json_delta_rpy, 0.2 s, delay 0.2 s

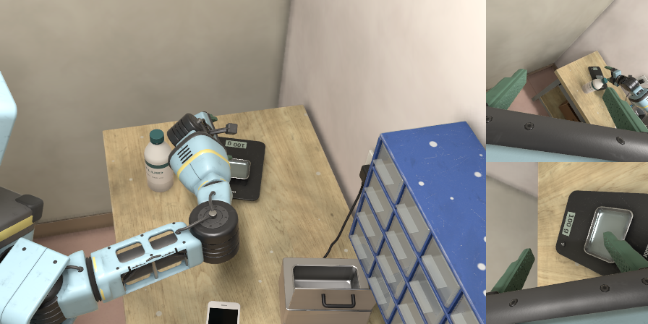R 707 -318 131, 70 -10 -71, -58 -66 -48, 100. L 383 298 461, 77 -38 -50, -20 -90 39, 110. Camera -325 -759 1296, 63 23 -74, 39 -92 5

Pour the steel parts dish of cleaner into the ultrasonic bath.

{"right": {"position": {"x": -3.4, "y": 5.1, "z": -6.2}, "rotation": {"roll": -3.6, "pitch": 7.6, "yaw": -7.0}}, "left": {"position": {"x": 0.0, "y": 0.1, "z": 0.0}}}
